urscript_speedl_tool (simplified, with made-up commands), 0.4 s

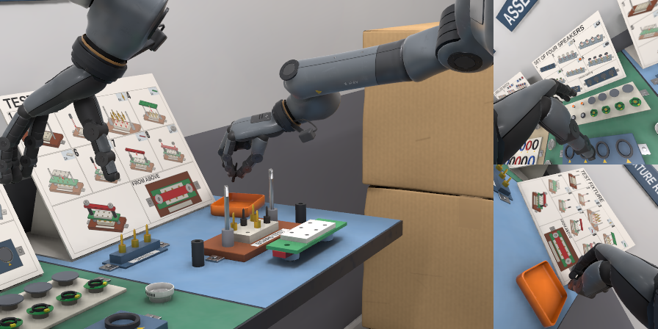R -28 338 1573, -29 90 32, -95 -31 0, 2, tips 17 38 124, 24 56 124, 6 57 125, -14 43 56. L -227 202 962, 0 100 0, 98 0 -22, 96, tips 17 13 122, 29 -106 123, 6 -107 125, -18 -107 121. Camera 419, -1 20 98, 100 3 0

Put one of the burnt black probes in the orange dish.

right: speedl(in_tool([0.015, -0.026, 0.099, -0.05, -0.01, -0.04]), a=5)
right: rq_move(255)
right: set_thumb([-0.002, -0.004, 0.002])
right: set_index([0.000, 0.000, 0.000])
right: set_middle([0.000, 0.000, 0.000])
right: set_ring([0.000, 0.000, 0.000])
left: speedl(in_tool([0.000, 0.000, 0.000, 0.00, 0.00, 0.00]), a=5)
left: rq_move(0)
left: set_thumb([0.000, 0.000, 0.000])
left: set_index([0.000, 0.000, 0.000])
left: set_middle([0.000, 0.000, 0.000])
left: set_ring([0.000, 0.000, 0.000])
